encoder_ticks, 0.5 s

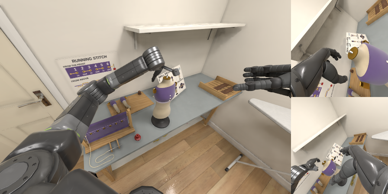R joints 79 53 -34 138 -117 82 -58, 392 -108 563, 36 84 -41, 92 -38 3, 96, tips 15 -12 123, 21 106 124, 4 106 125, -13 107 122, -28 104 102. L joints 79 35 -56 101 30 -95 38, 588 206 417, 31 30 -90, -95 6 -30, 66, tips 15 -6 125, 24 -87 126, 6 -88 126, -10 -40 66, -22 -39 59. Torso joints 387. Base. Camera 70 35 690, 70 33 -63, 42 -91 0
2942,2647,1665,3616,719,2977,1385,96,15,-12,123,21,106,124,4,106,125,-13,107,122,-28,104,102,2943,2445,1408,3201,2389,971,2480,66,15,-6,125,24,-87,126,6,-88,126,-10,-40,66,-22,-39,59,387,0,0,2048

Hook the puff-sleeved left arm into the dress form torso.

2943,2646,1665,3614,720,2978,1384,96,15,-12,123,21,106,124,4,106,125,-13,107,122,-28,104,102,2820,2695,1415,3266,2452,1255,2320,67,15,-6,125,24,-87,126,6,-88,126,-10,-40,65,-21,-39,60,386,0,0,2048
